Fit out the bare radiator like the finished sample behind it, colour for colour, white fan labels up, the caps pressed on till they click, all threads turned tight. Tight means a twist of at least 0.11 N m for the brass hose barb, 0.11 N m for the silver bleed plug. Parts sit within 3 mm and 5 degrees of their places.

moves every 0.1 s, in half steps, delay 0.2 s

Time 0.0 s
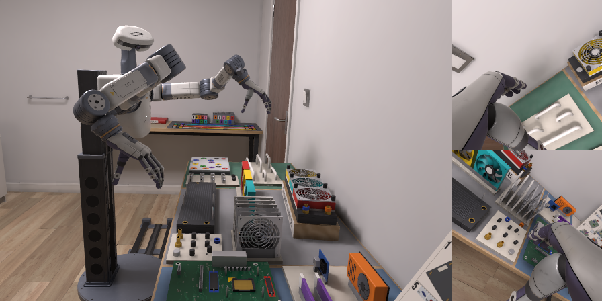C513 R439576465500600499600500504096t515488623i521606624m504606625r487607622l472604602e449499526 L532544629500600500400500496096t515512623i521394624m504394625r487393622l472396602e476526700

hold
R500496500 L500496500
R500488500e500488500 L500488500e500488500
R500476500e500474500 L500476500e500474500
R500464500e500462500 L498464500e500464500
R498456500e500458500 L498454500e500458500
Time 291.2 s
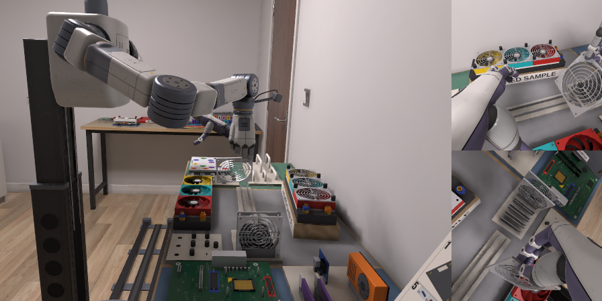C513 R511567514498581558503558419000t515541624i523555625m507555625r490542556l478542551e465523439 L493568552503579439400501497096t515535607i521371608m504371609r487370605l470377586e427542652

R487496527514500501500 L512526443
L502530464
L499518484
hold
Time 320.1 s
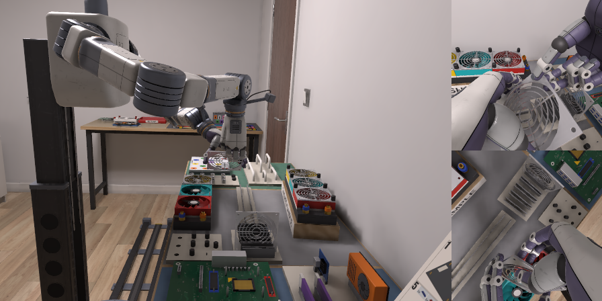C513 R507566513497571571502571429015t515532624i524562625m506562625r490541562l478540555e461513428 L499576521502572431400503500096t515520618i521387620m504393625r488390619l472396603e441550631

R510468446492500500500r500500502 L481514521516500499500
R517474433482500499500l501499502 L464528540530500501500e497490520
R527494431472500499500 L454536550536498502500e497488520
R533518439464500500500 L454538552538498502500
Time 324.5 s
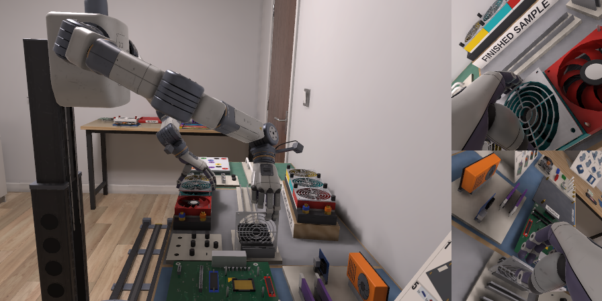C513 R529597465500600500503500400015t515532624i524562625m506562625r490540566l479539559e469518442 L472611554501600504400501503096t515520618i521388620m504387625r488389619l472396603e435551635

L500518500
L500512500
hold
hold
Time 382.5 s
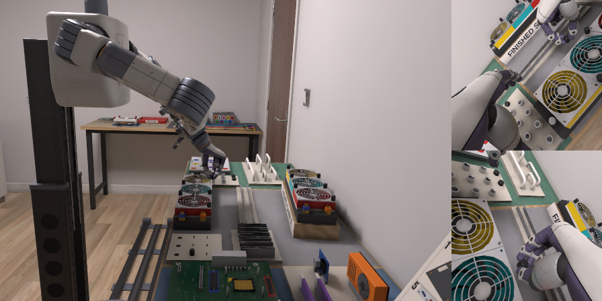C513 R485599563500600500574501567005t515536624i524556625m506556626r490543556l478542550e475524468 L462586602500600500405500531096t515528614i521379615m504378616r487378612l472383592e404502677

R497512532
hold
Rt502511497i498493498
hold
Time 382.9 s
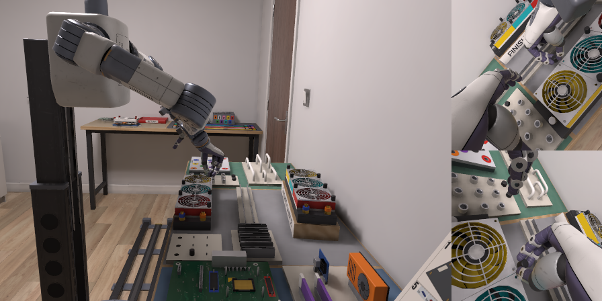C513 R484602572500600500574500567005t515536624i524557625m506555626r490543556l478542550e475526476 L462586602500600500405500531096t515528614i521379615m504378616r487378612l472383592e404502677

hold
hold
R498512500500500498500
R498522500500500496500t501510497i499495498m500495498
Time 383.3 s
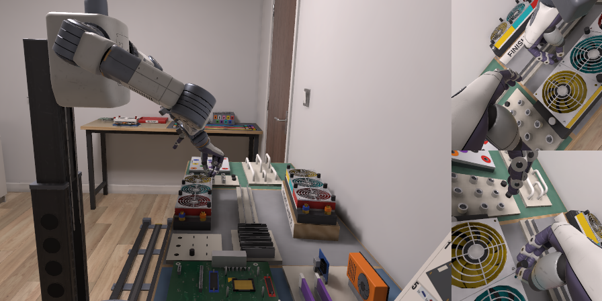C513 R484602571500600500574500567005t515535625i523556626m506555626r490543556l478542550e475526476 L462586602500600500405500531096t515528614i521379615m504378616r487378612l472383592e404502677

R498524500t501508498m500496498
R500518500l501500501
R500516500
R500514500t501509497i499496498
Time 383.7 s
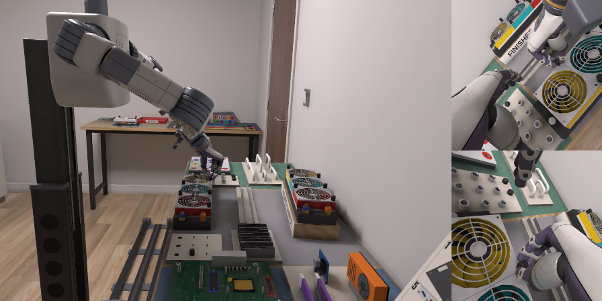C513 R484606571501600500574499567006t515535625i523556625m506555626r490543556l478542551e474529476 L462586602500600500405500531096t515528614i521379615m504378616r487378612l472383592e404502677

hold
hold
hold
Rt500507499i500496499m500497499
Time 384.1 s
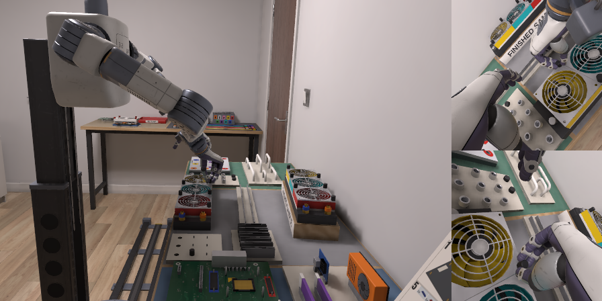C513 R484608571502600500574499567006t515535624i523556625m506555626r490543556l478542551e473531476 L462586602500600500405500531096t515528614i521379615m504378616r487378612l472383592e404502677

R500498500t500502500i500499500m500499500
Rt500499500i500501500m500501500
R500496500t500497500i499503500m500503500
R502488500t500495499i500505499m500505499
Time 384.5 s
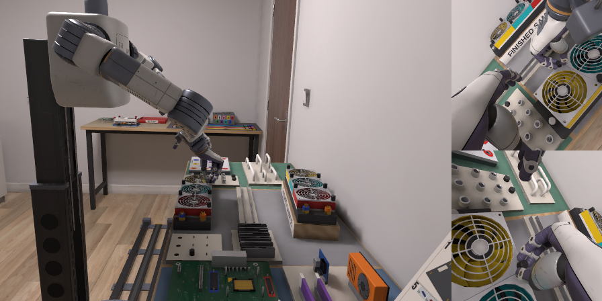C513 R484608571502600500574499567008t515534625i523557625m506556626r490543556l478542551e473530476 L462586602500600500405500531096t515528614i521379615m504378616r487378612l472383592e404502677

R504478504t500492499i500510499m500512499r500498504l501498503
R512478509t500495499i500507500m500509499r500499503l500499503e510482510
R521484515500500502500t500497500i500504501m500505500r500499507l500498505e511482516
R519496515r500499505l500499503e507488516
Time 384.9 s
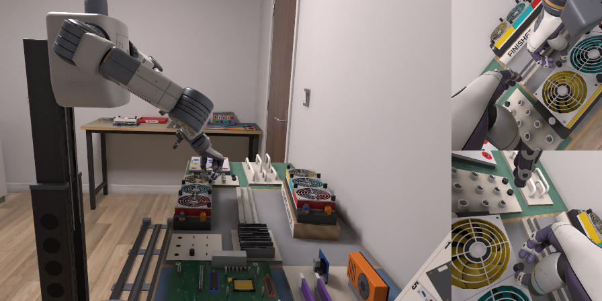C513 R485604572502600500574499567024t515527624i523566625m506567625r490541559l478541553e474528477 L462586602500600500405500531096t515528614i521379615m504378616r487378612l472383592e404502677

R515502513500502502500r500500503l500500503e503496514
R508508506r500500502l501500502e498502508
R502510502r500500502e496506502
R500516500
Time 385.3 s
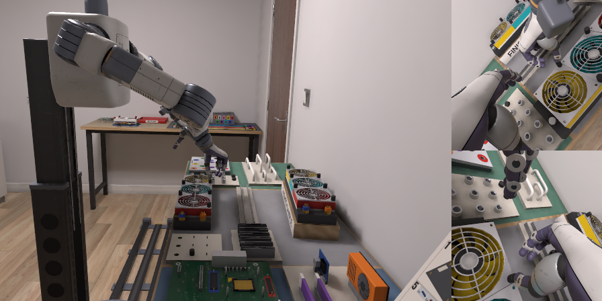C513 R488604575500600500575500567026t515526624i523567626m506567625r490541564l478540558e475527480 L462586602500600500405500531096t515528614i521379615m504378616r487378612l472383592e404502677

R500522498t501501500l500500501
R500530498r500499501
R502536498
Rt502501501
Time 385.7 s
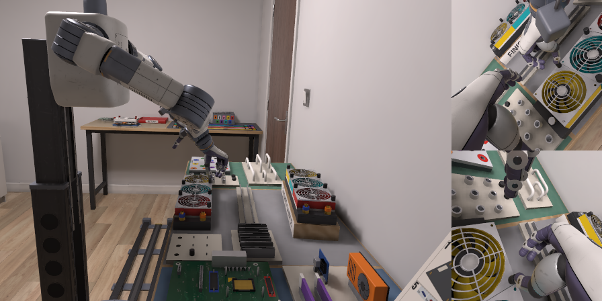C513 R488605575500600500575500567026t514526624i523567626m506567625r490540566l478540559e475528480 L462585602500600500405500531096t515528614i521379615m504378616r487378612l472383592e404502677

hold
R502522494t503502501
R502510494
R504498498t503501501
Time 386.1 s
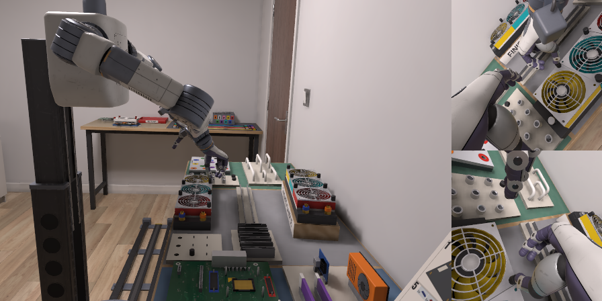C513 R488605575499600499574501567025t514527624i523567626m506567625r490540566l478540559e475527481 L461586602500600500405500531096t515528614i521379615m504378616r487378612l472383592e404502677

R502488498
R498488500
R498492500t499499500
hold
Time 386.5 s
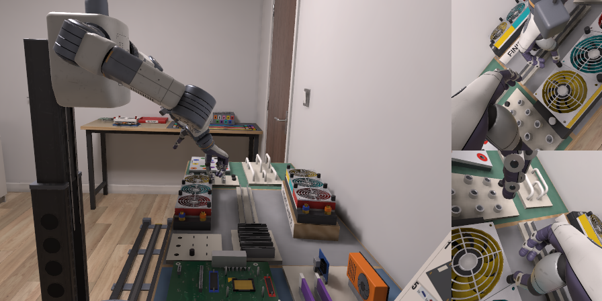C513 R488603575500600500575500567024t516528625i523567626m506567625r490540566l478540559e475527479 L462586602500600500405500531096t515528614i521379615m504378616r487378612l472383592e404502677

hold
hold
hold
R497496476t500497500i500503500m500502500e505488478 L499500528
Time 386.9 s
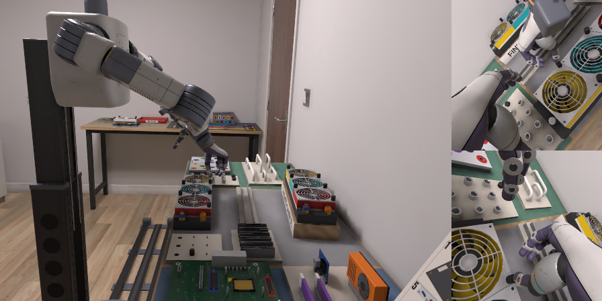C513 R488603575500600500575500567025t515527625i523567626m506567625r490540566l478540559e475527479 L462586602500600500405500531096t515528614i521379615m504378616r487378612l472383592e404502677

R494492450 L498500558
R493492422 L497500580
R488498404 L498500586
R487500392m500501500e484484401 L498500584
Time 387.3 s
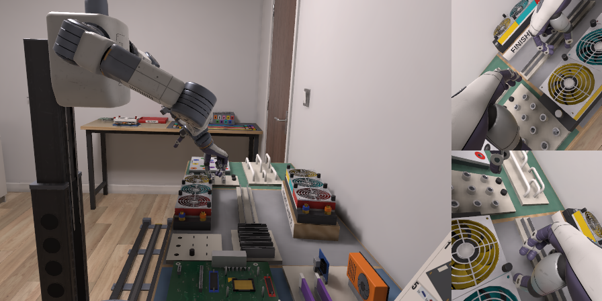C513 R487602565500600500575500567030t515524625i523569626m506569625r490540566l478540559e475525470 L462586612500600500405500531096t515528614i521379615m504378616r488378612l472383592e397495678

R487502392e480478403 L499500570
R490502394e474476403 L500500542
R490502394
R490500394
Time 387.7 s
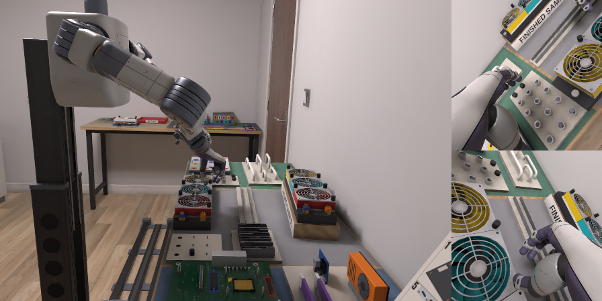C513 R485602543500600500575500566031t515524625i523570626m506570625r490540566l478540559e471521449 L461586627500600500405500531096t515528614i521379615m504378616r487378612l472383592e390486678

R489500392
R487500392e450466414
R488500394
R490500396
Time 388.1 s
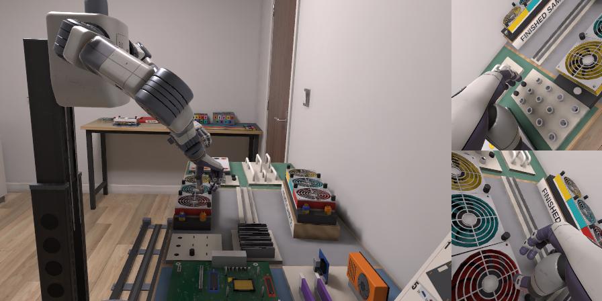C513 R483602520500600500575500567031t515524625i523570626m506570625r490540566l478540559e461516429 L461586627500600500405500531096t515528614i521379615m504378616r487378612l472383592e390486678

R490502396
R488502396e433458435
R488500394
R490500394
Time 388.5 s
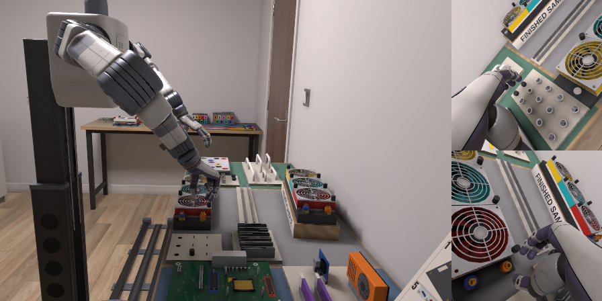C513 R480602497500600500575500566031t515524625i523570626m506570625r490540566l478540559e446508413 L461586627500600500405500531096t515528614i521379615m504378616r487378612l472383592e390486678

R489502392
R490500394
R488504396e431470469
R490524406e447488480
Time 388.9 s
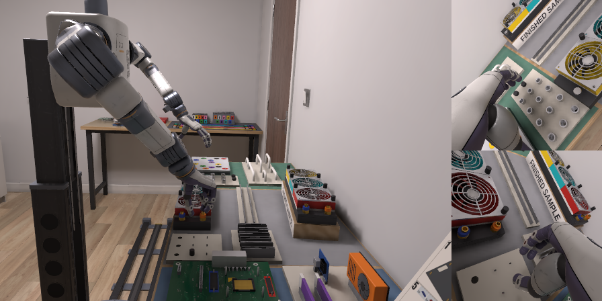C513 R478602475500600500575500566031t515524625i523570626m506570625r490540566l478540559e431500402 L461586627500600500405500531096t515528614i521379615m504378616r487378612l472383592e390486678

R493546424e470508491
R496558458
R499560484
R500540500
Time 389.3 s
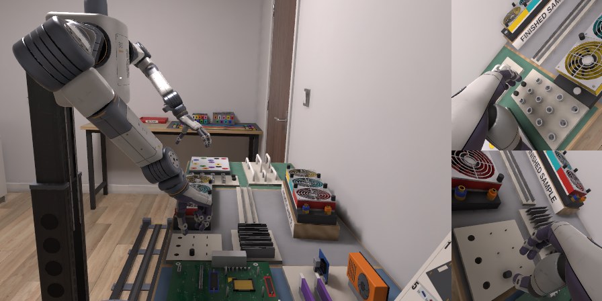C513 R476610459500600500575500566031t515524625i523570626m506570625r490540566l478540559e423501400 L461586627500600500405500531096t515528614i521379615m504378616r487378612l472383592e390486678

R500512502
hold
hold
hold
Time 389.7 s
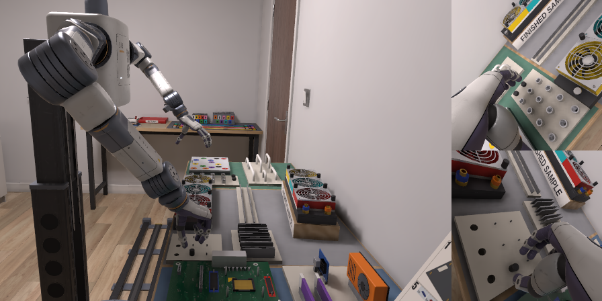C513 R476615458500600500575500566031t515524625i523570626m506570625r490540566l478540559e423505401 L461586627500600500405500531096t515528614i521379615m504378616r487378612l472383592e390486678

R502514500t500507500i500495500m500495500
R502528502500498500500
R500534502t500506500i500494500m500495500
R500532502t500505500i500494500m500495500
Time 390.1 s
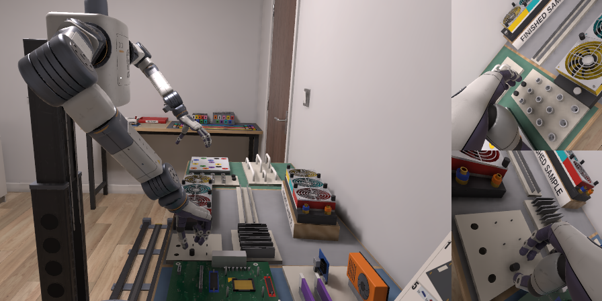C513 R477617458500600500574500567022t515529625i523566626m506566625r490540566l478540559e424507401 L461586627500600500405500531096t515528614i521379615m504378616r487378612l472383592e390486678

R500520500t500505500i500494500m500495500
Rt500506500i500494500m500495500
R502500500t500506500i500494500m500495500
Rt499501500i500494500m500495500
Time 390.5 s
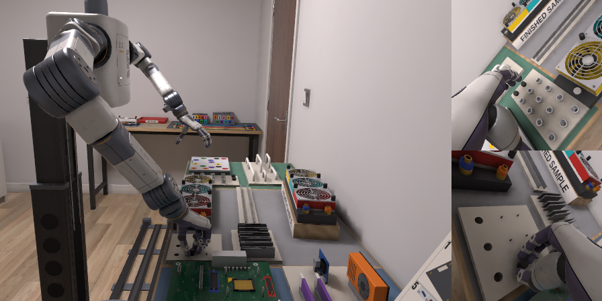C513 R476622459500600500574500567010t516534625i523559626m506560625r490540566l478540559e424511403 L461586627500600500405500531096t515528614i521379615m504378616r487378612l472383592e390486678

Ri500499499m500495500
Rm500495500
Rt501509498i500496499m500499499
Rt501514496i499493499m500498498r500501498l501500499
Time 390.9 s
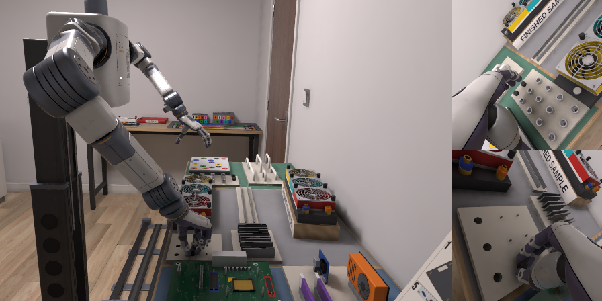C513 R477622459500600500574500567008t515533626i524557625m506555626r490540566l478540559e424511403 L461586627500600500405500531096t515528614i521379615m504378616r487378612l472383592e390486678

Rr500500497l501500497
R500496500m500496498r500500497
R502470500i499493498r500500497l501500498
R502442504t502511497r500500497l500500498
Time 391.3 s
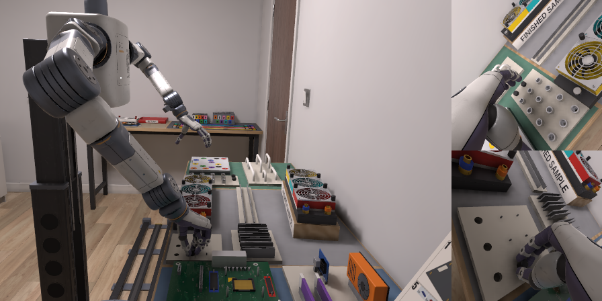C513 R476622459500600500574500567005t514536625i524556626m506557626r490540563l479540557e424511402 L461586627500600500405500531096t515528614i521379615m504378616r487378612l472383592e390486678

R499426522498498500500r500500497l500500498
R496428548500494500500
R497450576500488500500t503512496i498493497m500495497r500501497l500501498
R498480598500484502500l500501498
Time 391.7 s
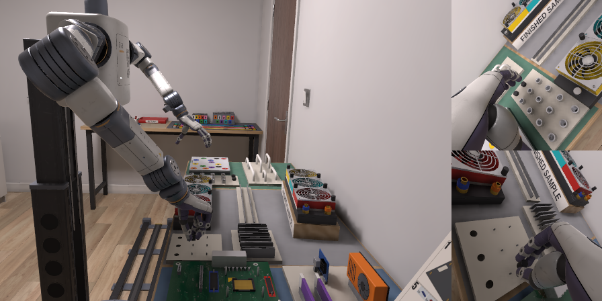C513 R477607464501600500573500568005t514536625i525555626m506557626r490540560l479540554e425501400 L461586627500600500405500531096t515528614i521379615m504378616r487378612l472383592e390486678

R501494608500484502500r500501498l500501498
R501496612500484500500r500501498l500501498e570530537
R497496612500484500500e574530545
R497494610500484500500e574530551
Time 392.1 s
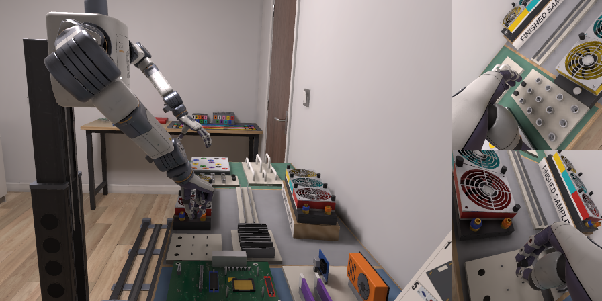C513 R476605485500600500564500577005t515536625i525555626m507556625r490541557l478541552e437505406 L462586627500600500405500531096t515528614i521379615m504378616r487378612l472383592e390486678

R497494610500484500500m499495498r500501499e572530557
R497494608500484500500e569530563
R495496608502486500500e567528569
R495496608502486500500
